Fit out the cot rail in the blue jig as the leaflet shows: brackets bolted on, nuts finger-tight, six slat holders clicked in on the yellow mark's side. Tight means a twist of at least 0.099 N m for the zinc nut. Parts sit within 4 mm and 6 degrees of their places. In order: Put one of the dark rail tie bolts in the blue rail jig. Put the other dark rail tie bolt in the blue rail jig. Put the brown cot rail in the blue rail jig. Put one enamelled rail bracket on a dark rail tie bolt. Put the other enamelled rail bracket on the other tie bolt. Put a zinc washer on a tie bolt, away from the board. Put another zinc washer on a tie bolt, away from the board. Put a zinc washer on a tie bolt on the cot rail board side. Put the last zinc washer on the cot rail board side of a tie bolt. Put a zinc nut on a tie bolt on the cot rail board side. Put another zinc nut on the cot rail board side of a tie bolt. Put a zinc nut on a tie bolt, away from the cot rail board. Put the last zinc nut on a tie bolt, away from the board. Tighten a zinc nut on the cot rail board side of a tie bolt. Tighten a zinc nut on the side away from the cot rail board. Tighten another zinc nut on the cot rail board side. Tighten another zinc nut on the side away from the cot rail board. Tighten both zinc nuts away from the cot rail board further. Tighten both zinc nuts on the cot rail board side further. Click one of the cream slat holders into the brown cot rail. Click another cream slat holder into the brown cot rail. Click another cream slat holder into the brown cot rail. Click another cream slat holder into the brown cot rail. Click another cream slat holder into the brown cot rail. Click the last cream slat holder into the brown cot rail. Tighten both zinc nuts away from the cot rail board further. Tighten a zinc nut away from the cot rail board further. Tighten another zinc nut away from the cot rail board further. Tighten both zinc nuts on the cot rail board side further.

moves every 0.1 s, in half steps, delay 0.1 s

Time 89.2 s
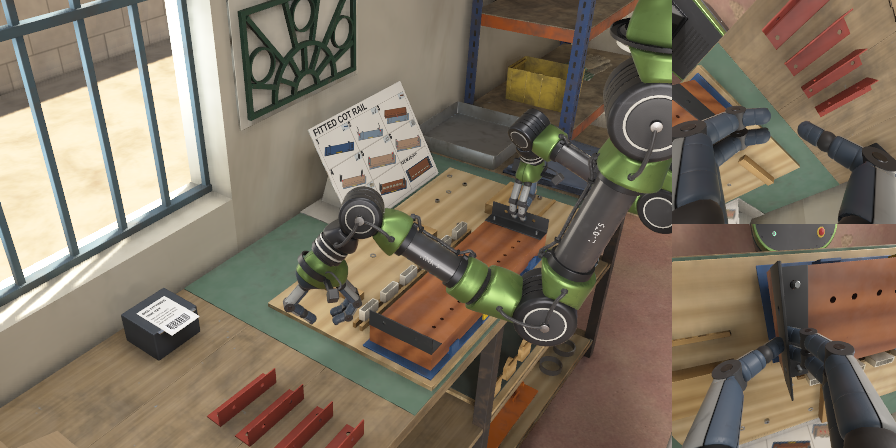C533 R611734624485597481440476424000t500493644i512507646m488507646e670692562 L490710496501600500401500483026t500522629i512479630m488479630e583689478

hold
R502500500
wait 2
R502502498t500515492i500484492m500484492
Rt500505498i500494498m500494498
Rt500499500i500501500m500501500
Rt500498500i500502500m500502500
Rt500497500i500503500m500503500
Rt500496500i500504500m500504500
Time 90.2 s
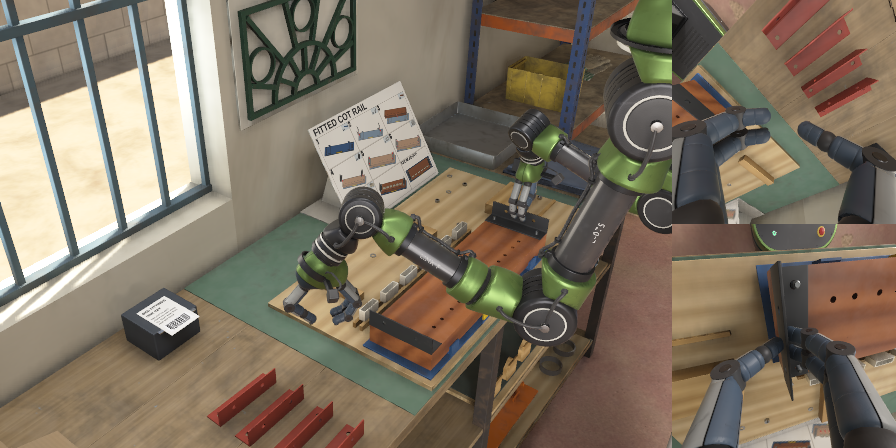C533 R611734624485597481440476424001t500491645i512509647m488509647e670692562 L490710495501600500401500483026t500522629i512479630m488479630e583689478

Rt500493500i500507500m500507500
Rt500494501m500505500
R500498500i500504500m500504500
hold
R502496500
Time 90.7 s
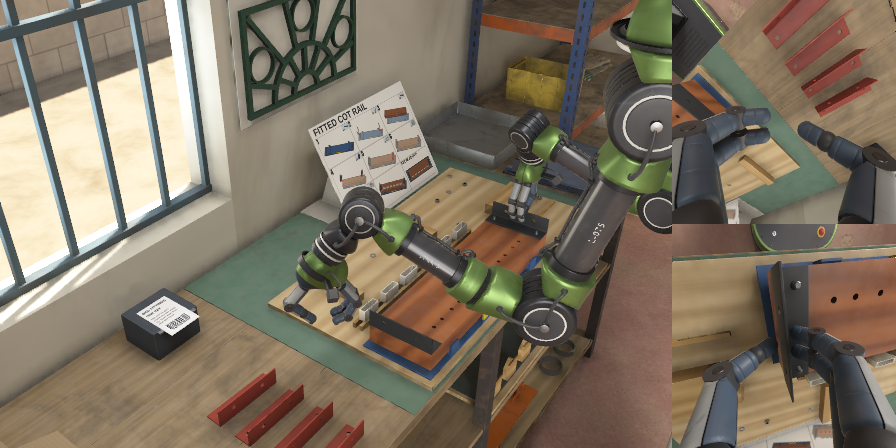C533 R611735624485597481439476424014t500484645i512516646m488515646e670692562 L490710496500600500401500483026t500522629i512479630m488479630e583689478

R506482503t500499500
R507464505
R509452509
R509454509
R507468505
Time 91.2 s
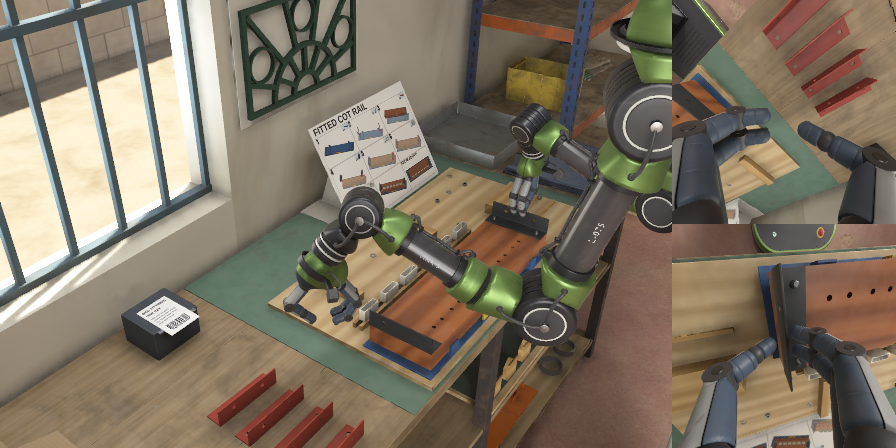C533 R612730624485597481440476424016t500483645i512516646m488516646e669692563 L490710496500600500401500483026t500522629i512479630m488479630e583689478

hold
R502494500
hold
hold
hold
Rt500497501i500503501m500503501
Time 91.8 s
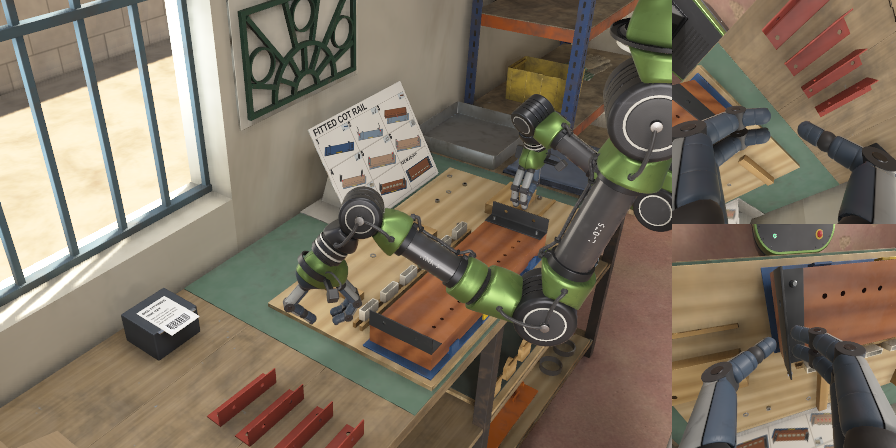C533 R612726625485597481440476424016t500483645i512516647m488516646e668692564 L490710496500600500401500483026t500522629i512479630m488479630e583689478

Rt500483505i500517505m500517505
Rt500465505i500534504m500534504
Rt500453501i500549500m500549500
Rt500457496i500541497m500540497
Ri500529495m500529495
hold
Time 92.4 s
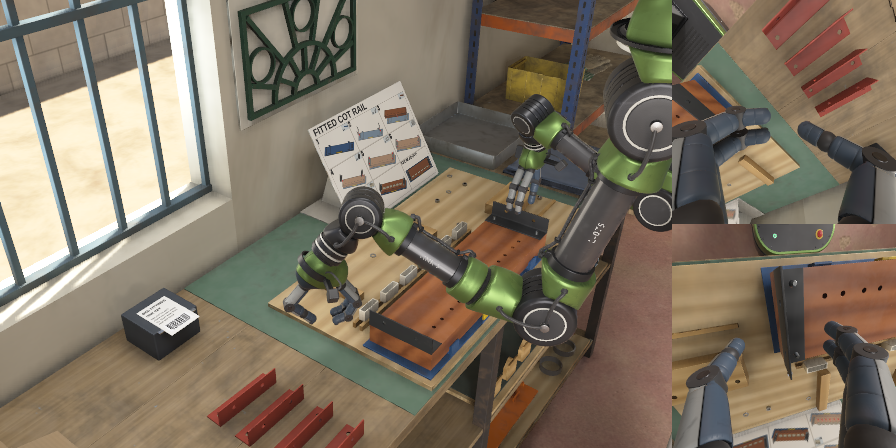C533 R612726625485597481440476424104t500438649i512560650m488560650e668692564 L490710496500600500401500483026t500522629i512479630m488479630e583689478

Rt500495498
hold
R497498510502494500500t500507500i500492500m500492500
R485498528504484500500t500512500i500488500m500488500
R470498555508472501500
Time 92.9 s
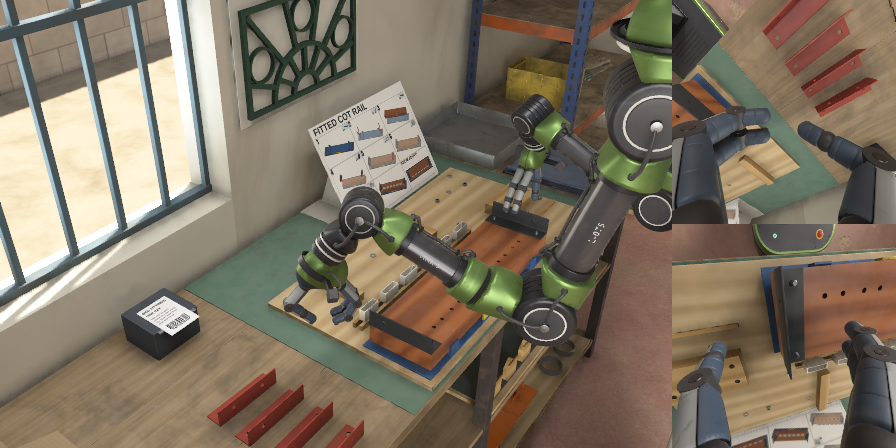C533 R612726626486597481440476424126t500426646i512572647m488572647e668692564 L490710496500600500401500483026t500522629i512479630m488479630e583689478

R457498580512460501500t500510499i500490499m500490499
R444498600516450502500t500511499i500490499m500490499
R436496618518442502500t500511500i500489500m500489500
R431496627520436500500t500512500i500488500m500488500
R429494631520434500500t500512497i500487496m500487496
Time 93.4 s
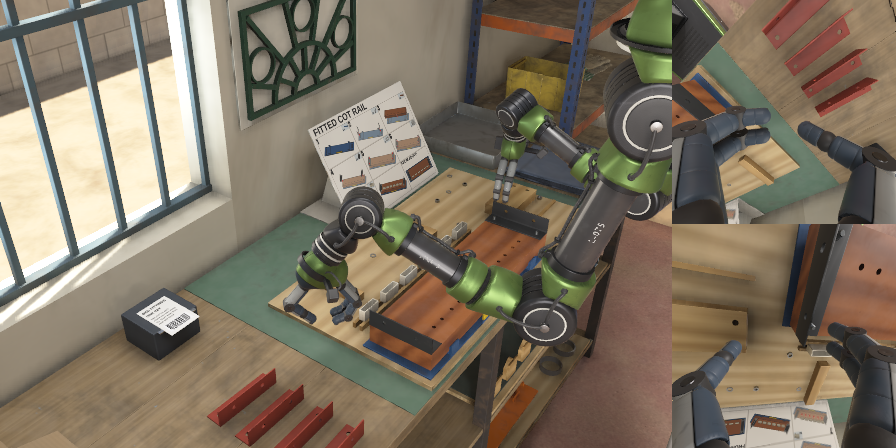C533 R602726642490598485465482408092t500445645i512554646m488554646e659690574 L490710496500600500401500483026t500522629i512479630m488479630e583689478

R429496631520432498500t500512494i500488493m500488493
R427494631518432498500t500513487i500487486m500487486
R429504629519434496500t500513486i500488487m500488487
R431518627517438496500t500511490i500489491m500489491
R441548610514450498500t500511495i500490496m500490496
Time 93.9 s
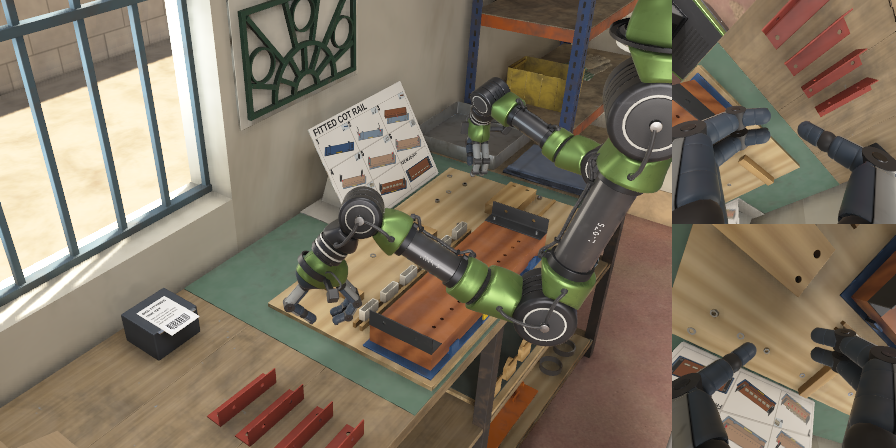C533 R587726670497600494513494401052t500464635i512533635m488533635e646682591 L490710496500600500401500483026t500522629i512479630m488479630e583689478

R456582584510466499500t500510498i500491499m500491499
R472602553506482501500t500506499i500494499m500495499
R482600530t500501500i500499500m500499500
R492574515t500505498i500497499m500496499
R497542506t500502500i500499500m500498500
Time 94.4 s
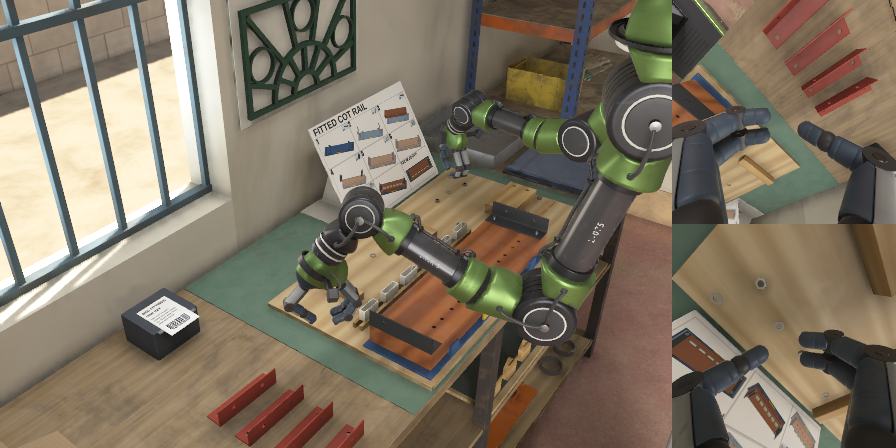C533 R577741688500600499537499407030t500476629i512522630m488523630e637671605 L490710496500600500401500483026t500522629i512479630m488479630e584689478

Rt500505498i500496499m500497499
Rt500499501i500500501m500500501
Rt500499501
hold
R502502498
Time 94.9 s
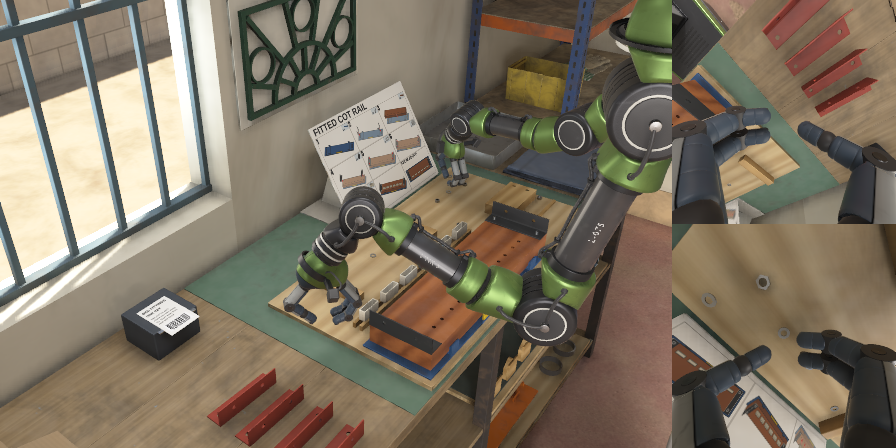C533 R576747689500600500537500407026t500478629i512521631m488521631e636669607 L490710496500600500401500483026t500522629i512479630m488479630e584689478

R502516500
R502532500
R502540500
R502538500
R502528498502500500500
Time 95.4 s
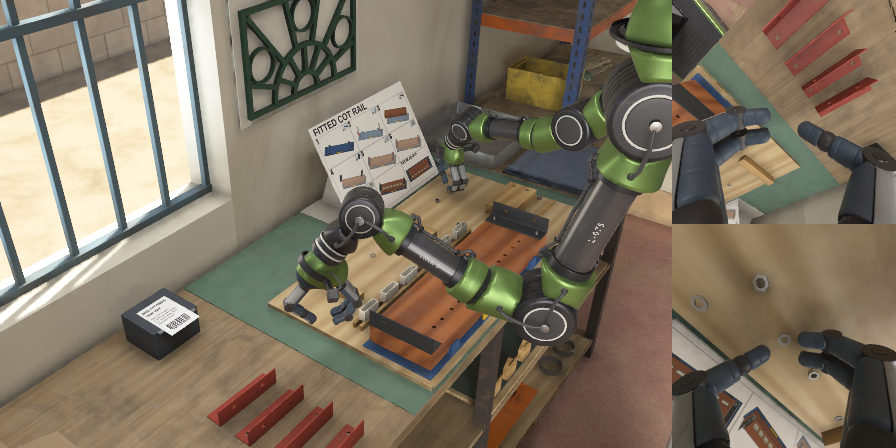C533 R576752689500600500537500407026t500478630i512521631m488521631e634667608 L490710496500600500401500483026t500522629i512479630m488479630e584689478

R502520498
hold
hold
Ri500500499m500500499
hold
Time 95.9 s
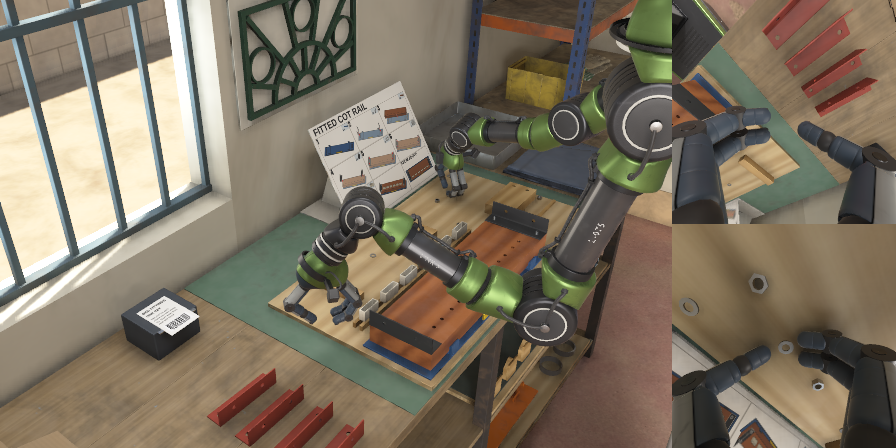C533 R576756689500600501537501407026t500478629i512521631m488521631e633665610 L490710495500600500401500483026t500522629i512479630m488479630e584689478

hold
hold
Rt500504500i500495500m500495500
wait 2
Rt500504501i500495500m500495500
Rt500504501i500495500m500495500
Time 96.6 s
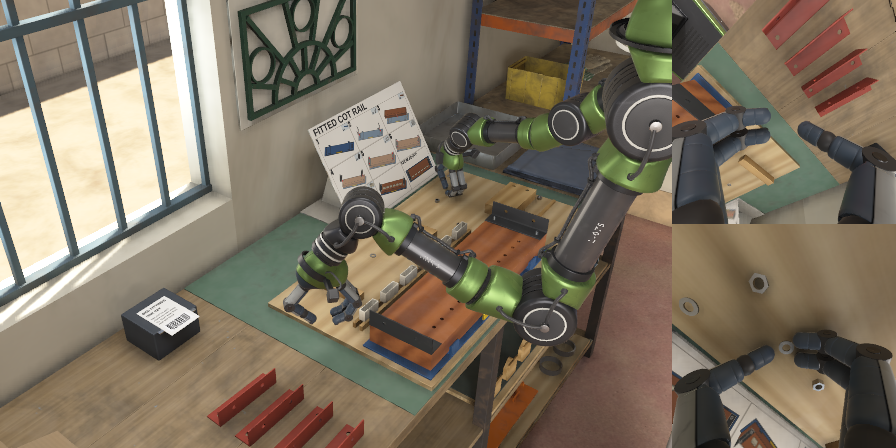C533 R576756689500600501537501407017t500482629i512517630m488517630e633665610 L490710496500600500401500483026t500522629i512479630m488479630e584689478

Rt500504501
Rt500504500i500495500m500495500
Rt500504500i500495500m500495500
Rt500504500i500495500m500495500
Rt500504501i500495500m500495500
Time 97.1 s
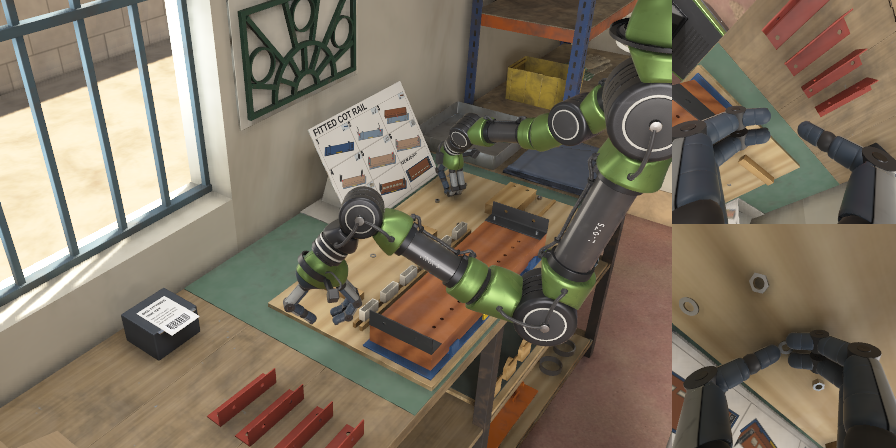C533 R576756689500600501537501407004t500488629i512510630m488510630e633665610 L490710496500600500401500483026t500522629i512479630m488479630e584689478

R502500496t500504501i500495500m500495500
Rt500499500i500499499m500499499
Rt500502498i500498498m500498498
hold
Rt500504498i500497498m500497498
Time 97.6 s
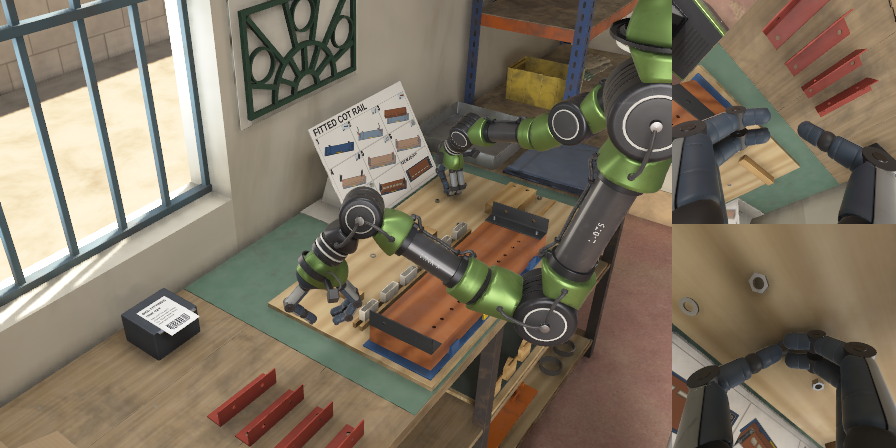C533 R576756689500600501537501407001t500489629i512508631m488508631e632665610 L490710495500600500401500483026t500522629i512479630m488479630e584689478

hold
Rt500503499
hold
hold
hold
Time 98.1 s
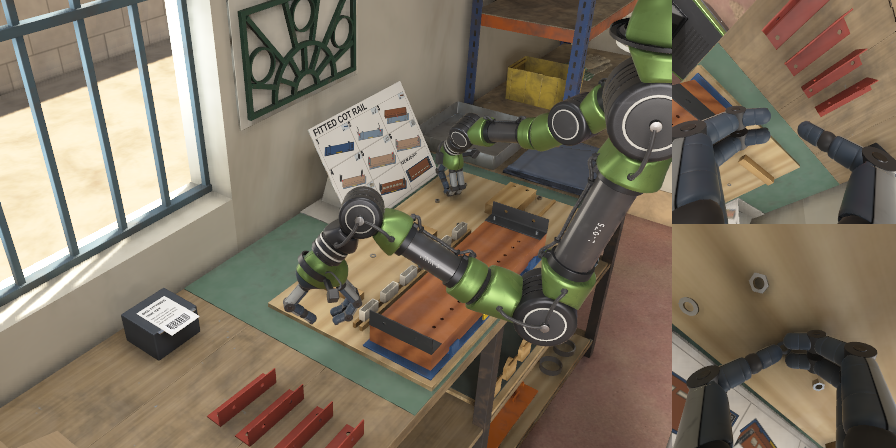C533 R576756689500600501537501407001t500490629i512508631m488508630e632665610 L490710496500600500401500483026t500522629i512479630m488479630e584689478

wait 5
R502492498
R502482498
R502470498
R502458496
R505438493
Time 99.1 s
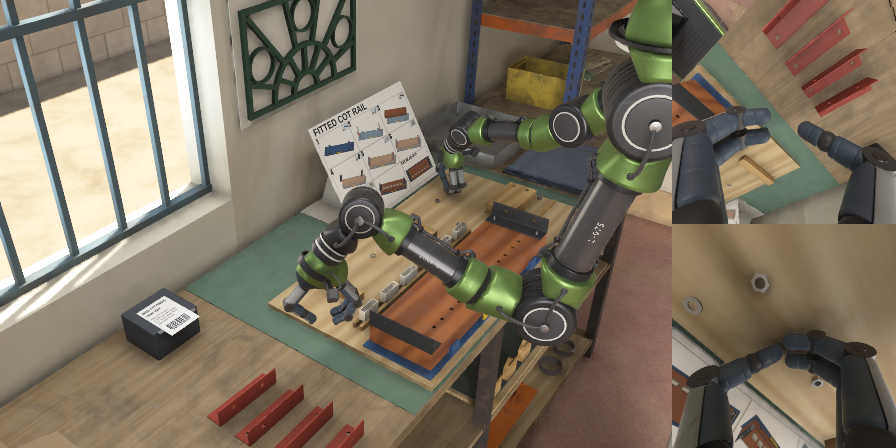C533 R576754689500600501537501407001t500489629i512508630m488508630e633666609 L490710496501600500401500483026t500522629i512479630m488479630e584689478

R510416485
R515390474
R523376456498498500500
R536390428498494500500
R552420397498490500500
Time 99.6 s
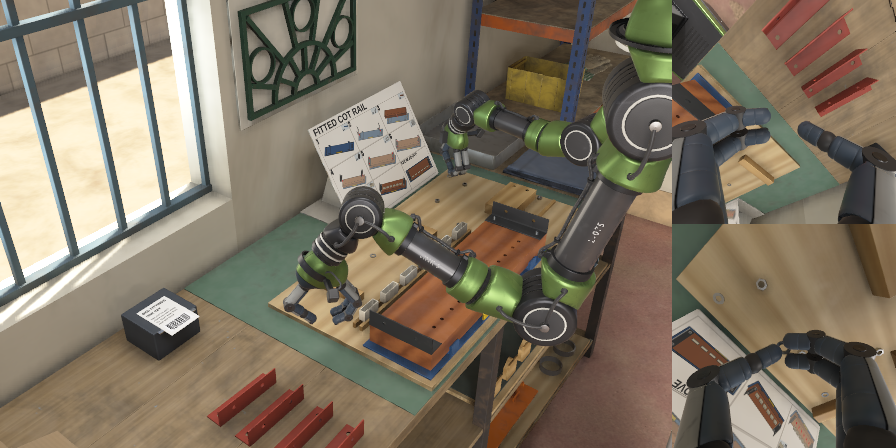C533 R578736686499600501537501407001t500489629i512508630m488507630e639675601 L490710496501600500401500483026t500522629i512479630m488479630e584689478

R565456372498488500500
R572480361498486500500
R575494357498486500500
R575500357498486500500
R572502359498486498500
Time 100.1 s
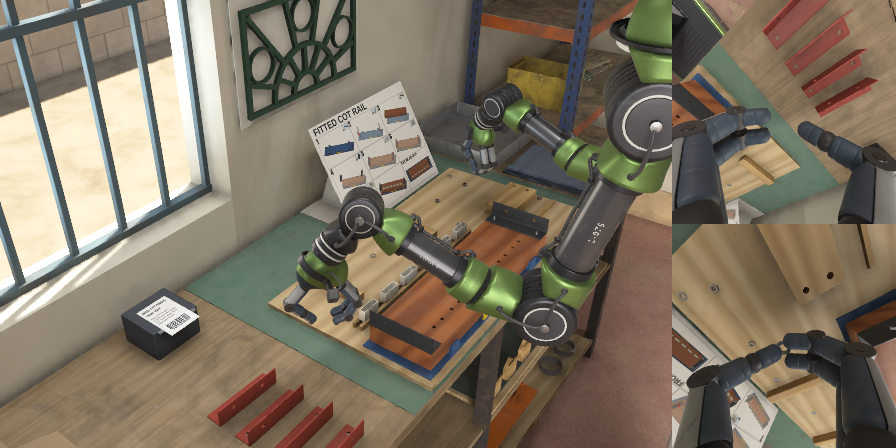C533 R591725661499600501544501410001t500489629i512508630m488507630e655688580 L490710495501600500401501483026t500522629i512479630m488479630e583689478

R572502359498486498500
R572502359498486500500
R575504357498486500500
R574510359498486500500
R569518367498486500500
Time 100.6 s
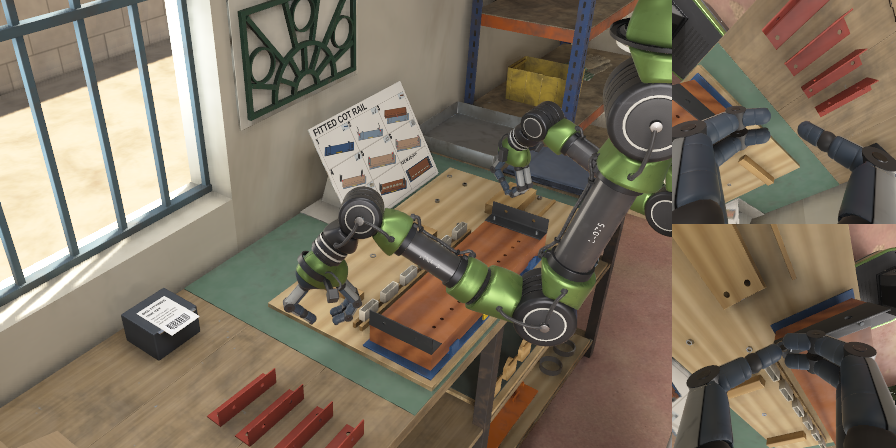C533 R606725631499600501553501415001t500489629i512508630m488507630e675692557 L490710496501600500401501483026t500522629i512479630m488479630e583689478

R557536392498488498500
R541548422
R523542456500496498500
R512524479500498500500
R505508494
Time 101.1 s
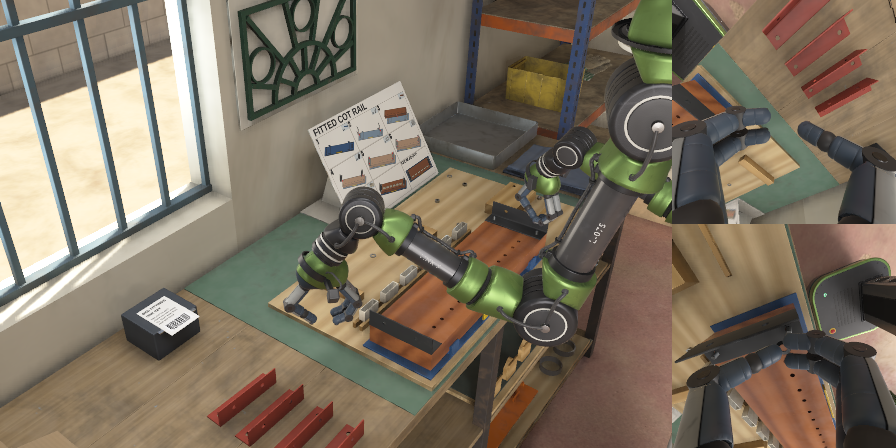C533 R617732610500600501559500420001t500489629i512508630m488507630e694688542 L490710495501600500401500483026t500522629i512479630m488479630e583689478

hold
hold
hold
R506512501
R508524501
R508530501
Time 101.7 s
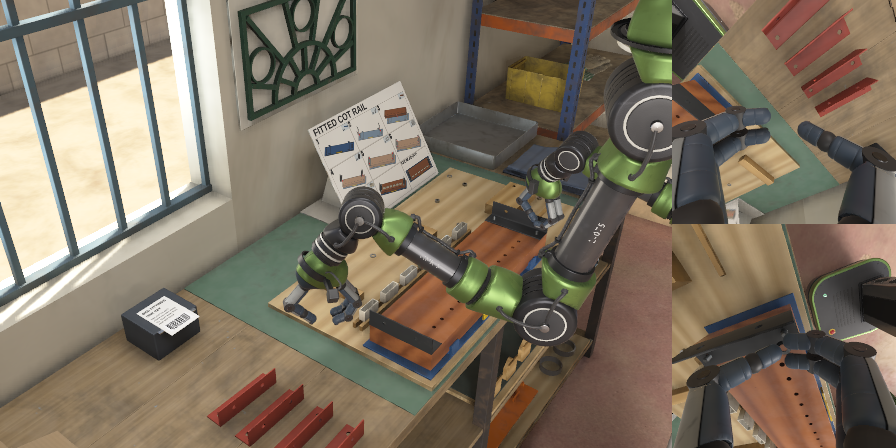C533 R618734610500600501560501420001t500489629i512508630m488507630e695688541 L490710495500600500401500483026t500522629i512479630m488479630e583689478

R506526501
R504522498
R504520498
R502514498
hold
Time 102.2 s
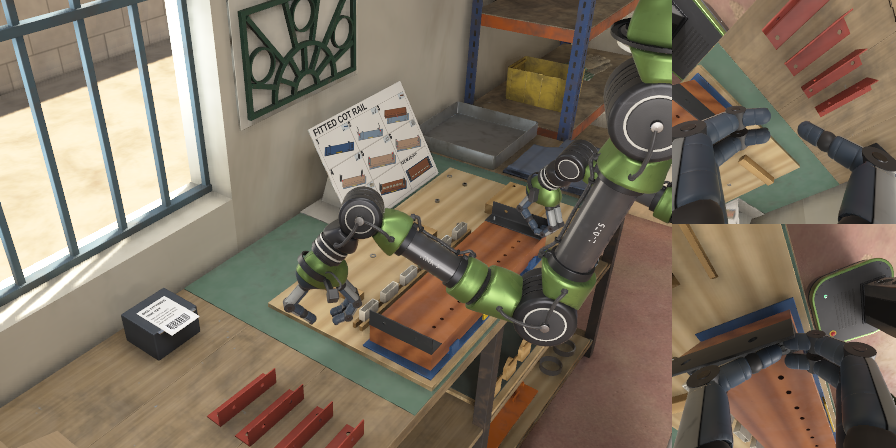C533 R619739610500600500560500420001t500489629i512508630m488507630e696688540 L490710495501600500401500483026t500522629i512479630m488479630e583689478

hold
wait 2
Rm500498499
Rt500502498i500499499m500500499
Rt500498499i500504500m500504500
Rt500494500i500508500m500509500
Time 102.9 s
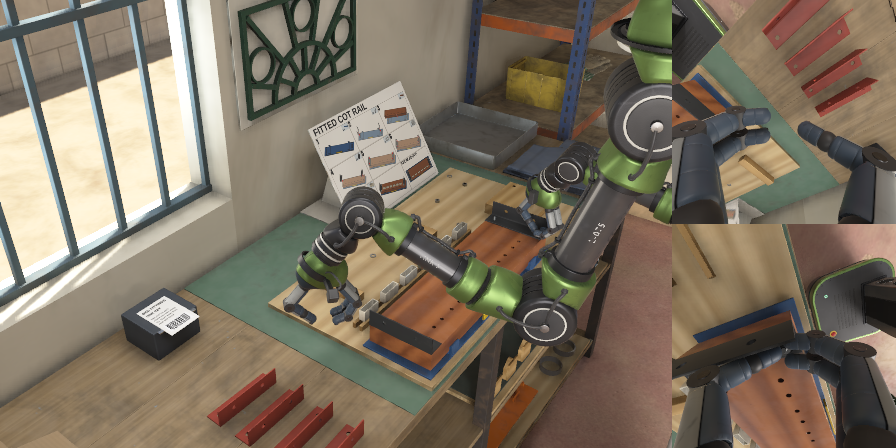C533 R619740610500600501560501420001t500489629i512508630m488507630e696688540 L490710495501600500401500483026t500522629i512479630m488479630e583689478

Rt500493501i500509501m500509501
Rt500493501
Rt500495501
hold
Rt500498500
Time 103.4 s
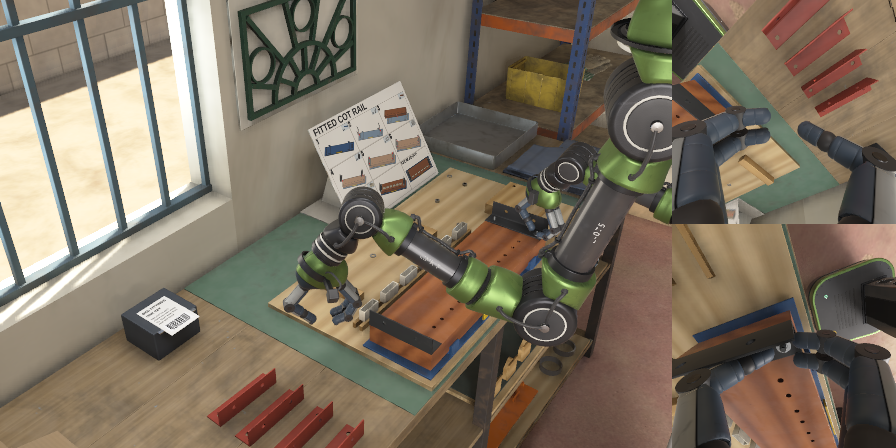C533 R619740610500600501560501420019t500481630i512517631m488516630e696688540 L490710495501600500401500483026t500522629i512479630m488479630e583689478

R502488500
R502474500
R502462500
R502458500t500502500
R502466500
hold
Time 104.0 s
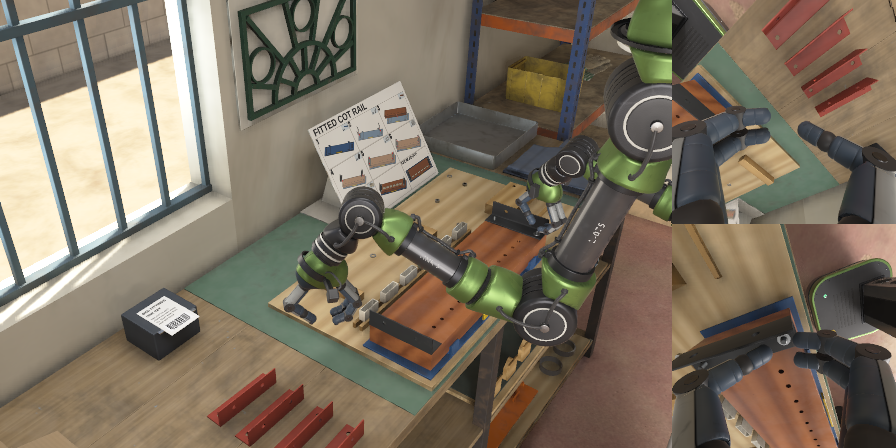C533 R619735610500600501560501420020t500480630i512517631m488517630e696688540 L490710496501600500401500483026t500522629i512479630m488479630e583689478

hold
hold
hold
R487474509500504500500t500496500i500504500m500504500 L495498471500492502500
R470452517500512500500 L486498442500486502500
R461448524500530500500m500504500 L477498403500476500500
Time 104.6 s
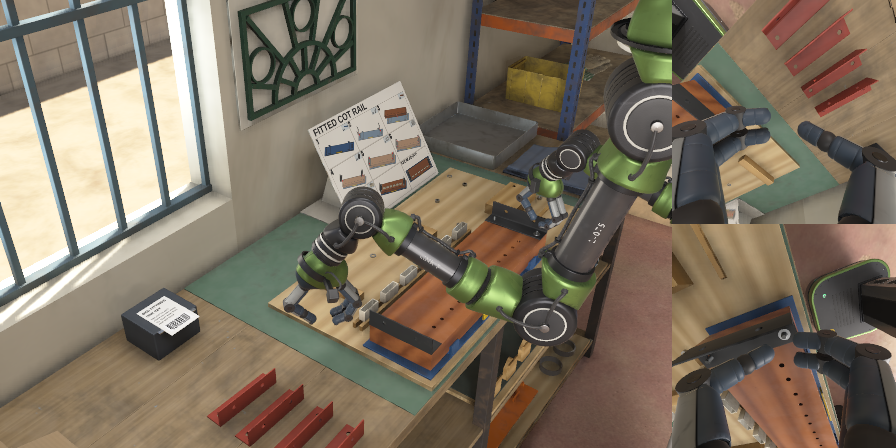C533 R618732610500600500559500420019t500481630i512517631m488517631e695688541 L490710495500600500402500483026t500522629i512479630m488479630e583689478

R461466522500548500500 L468498378500470500500
R466484520500566500500 L463498363500466500500
R468494518500578500500 L465498365500466502500
R468496518500586500500 L473498384500472502500
R466498520500590500500 L480498411498478502500
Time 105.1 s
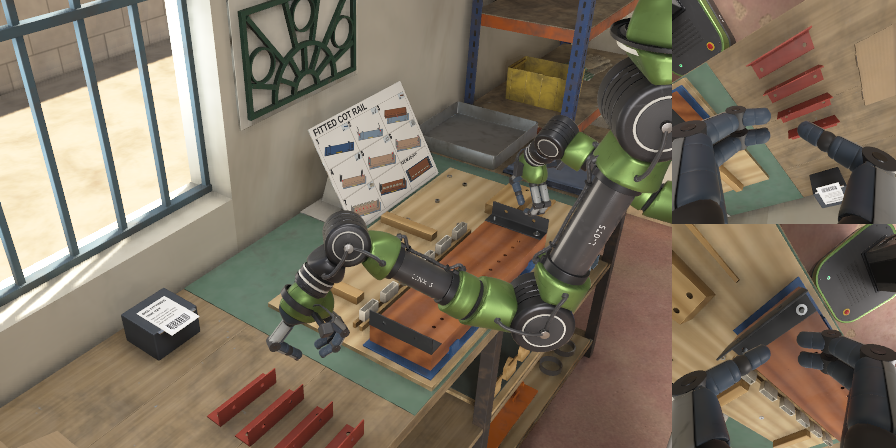C533 R610725615500600500528500404026t500478630i512521631m488521631e685691551 L483710471500600501407500462026t500522629i512479630m488479630e579688473

R465498522502592500500 L488498446
R463500522504592502500 L495498475498494500500
R463498524507588511500
R461498524512586521500
R463498524515582532500
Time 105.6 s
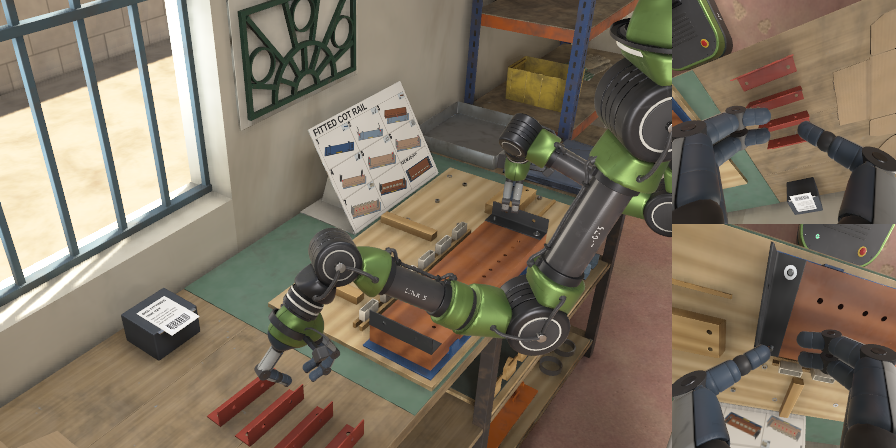C533 R602725619498600502462501407026t500478630i512521631m488521631e670692561 L480710459500600500411500453026t500522629i512479630m488479630e576687470

R463500522517578542500
R465500522514574550500
R465502522512570556500
R469500521504570557500
R472500519495570558500
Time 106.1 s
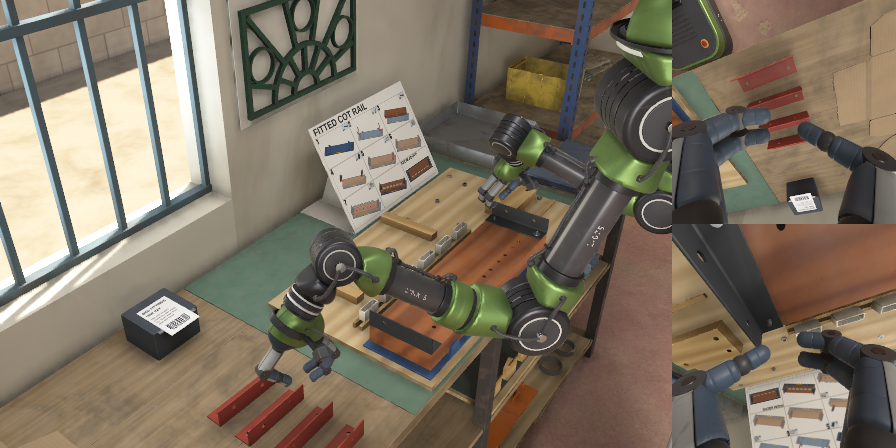C533 R593725624474595519419490442026t500478630i512521631m488521631e667692562 L480710459500600500411500453026t500522629i512479630m488479630e576687470

R474500517490570557500
R476502515484570557500
R478500514480572554500
R480500514474572549500
R480500514471574547500
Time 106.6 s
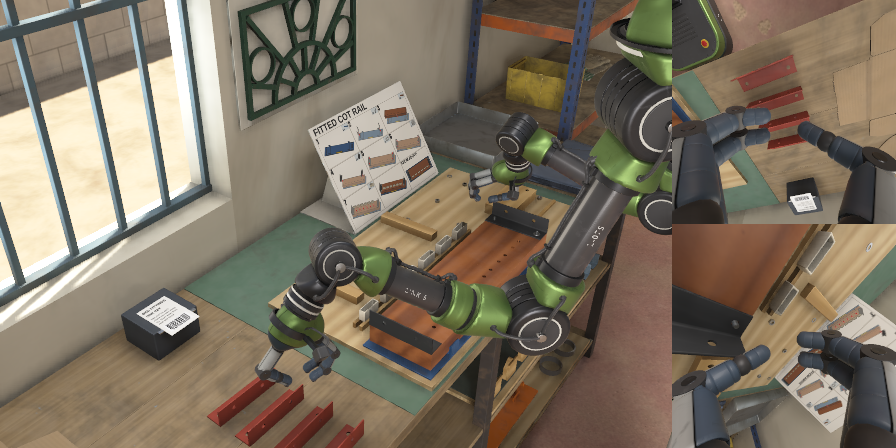C533 R586725628451581533413451490026t500478630i512521631m488521631e669692562 L480710459500600500411500453026t500522629i512479630m488479630e576687471

R480500514467574543500
R481500512463574540500
R481498512460574536500
R478498514456574531500
R478498516453574525500
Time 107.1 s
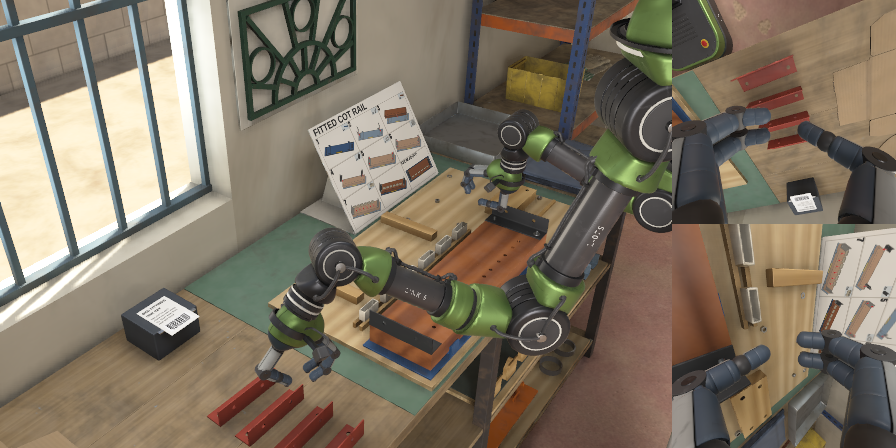C533 R581726631448574543442433546026t500478630i512521631m488521631e667692564 L480710459500600500411500453026t500522629i512479630m488479630e576687470

R476498515449574520500
R476496515448574514500
R474496517447572510500
R472498519445572504500
R469498521444570496500
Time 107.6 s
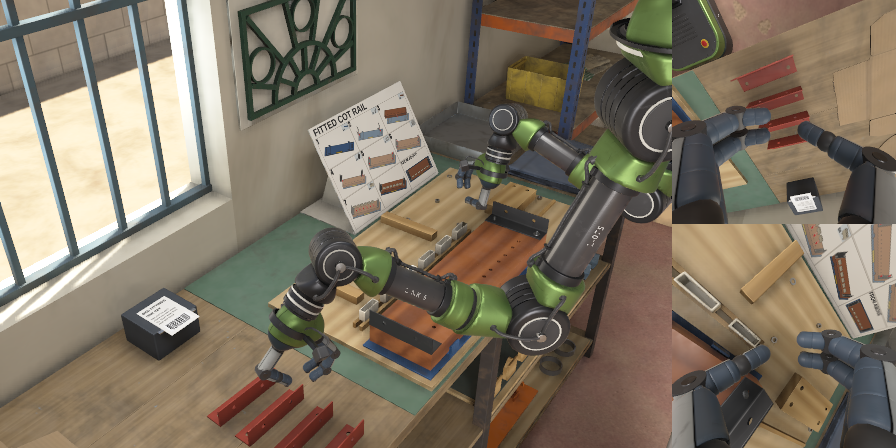C533 R576725634460583540488453587026t500478630i512521631m488521631e659690571 L480710459500600500411500453026t500522629i512479630m488479630e576687470

R467496522443568490500
R463496524444568480500
R461496526447568474500
R457496527453570473500
R457496527461574475500
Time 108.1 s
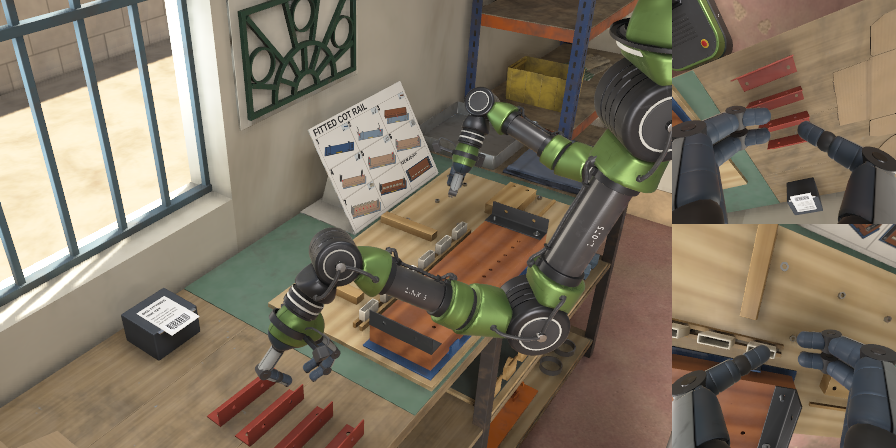C533 R569726638485597517534489593026t500478630i512521631m488521631e645683586 L480710459500600500411500453026t500522629i512479630m488479630e576687470

R459496526474582483500
R463496522487586492500
R468498518496590500500
R468498518502590502500
R467498520502592502500
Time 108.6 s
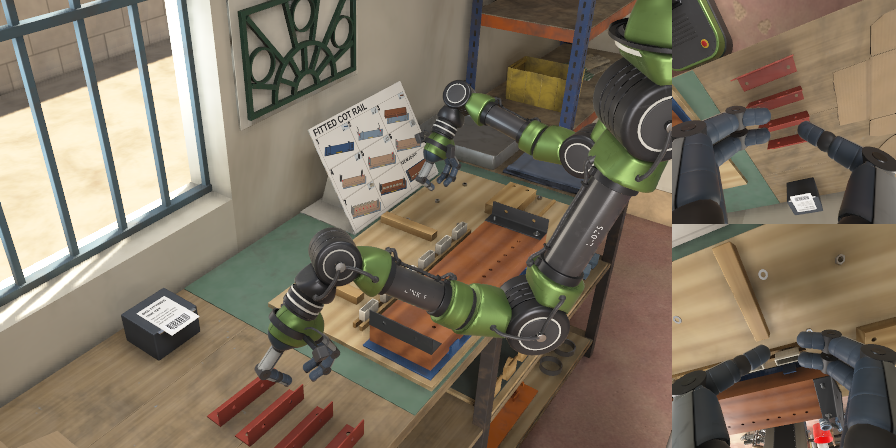C533 R560725643502600501581498559026t500478630i512521631m488521631e636677594 L480710459500600500411500453026t500522629i512479630m488479630e576687470

R466500520502592502500
R465500522504592502500
R466500520504590502500
R467508520504584502500
R468524518502576502500
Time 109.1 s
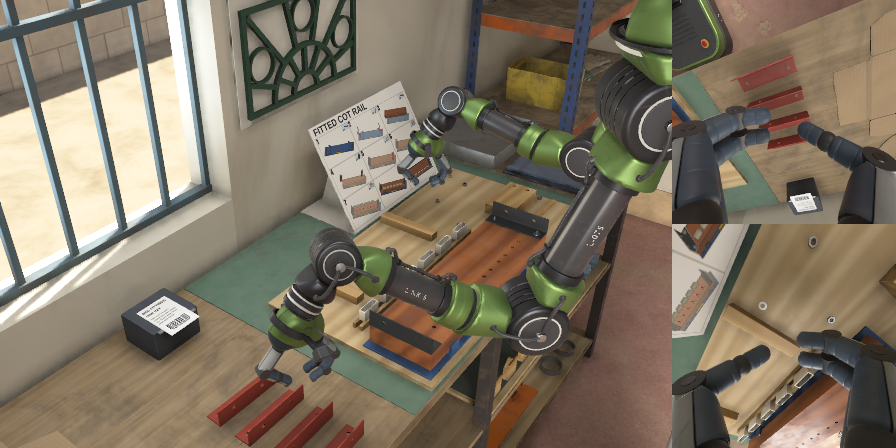C533 R552726648502600500600498496026t500478630i512521631m488521631e635677591 L480710459500600500411500453026t500522629i512479630m488479630e576687470

R468564518502558502500
R468598518500540502500
R474610517
R483598512500510502500
R493562507
